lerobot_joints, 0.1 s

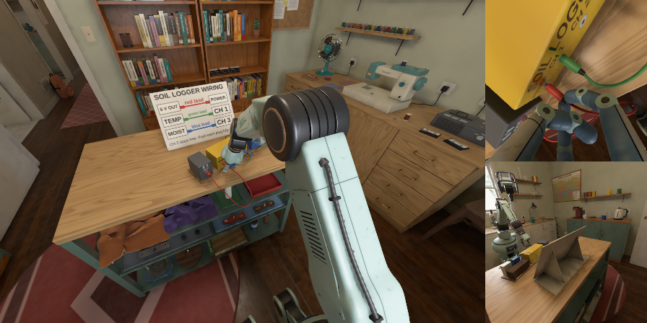R joints 11 28 89 21 34 139, 605 -75 852, 36 10 -93, -90 -23 -38, 13, tips 0 28 101, 8 1 141, -8 1 141. Torso joints 155. Base. Camera 54 168 1413, 65 -38 -66, -51 -86 0
{"j1.pos": 10.8, "j2.pos": 27.9, "j3.pos": 89.1, "j4.pos": 21.3, "j5.pos": 33.7, "j6.pos": 139.1, "grip.pos": 9, "thumb_x.pos": 0.0, "thumb_y.pos": 28.0, "thumb_z.pos": 101.3, "index_x.pos": 7.8, "index_y.pos": 1.3, "index_z.pos": 141.2, "middle_x.pos": -8.0, "middle_y.pos": 1.3, "middle_z.pos": 141.5, "t1.pos": 155.0, "forward.pos": 0.0, "left.pos": 0.0, "turn_left.pos": 0.0}

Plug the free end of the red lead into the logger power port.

{"j1.pos": 10.8, "j2.pos": 28.0, "j3.pos": 89.0, "j4.pos": 21.3, "j5.pos": 33.6, "j6.pos": 139.2, "grip.pos": 12, "thumb_x.pos": 0.0, "thumb_y.pos": 28.1, "thumb_z.pos": 102.0, "index_x.pos": -9.9, "index_y.pos": -3.3, "index_z.pos": 130.1, "middle_x.pos": 10.8, "middle_y.pos": -2.7, "middle_z.pos": 129.3, "t1.pos": 155.0, "forward.pos": 0.0, "left.pos": 0.0, "turn_left.pos": 0.0}
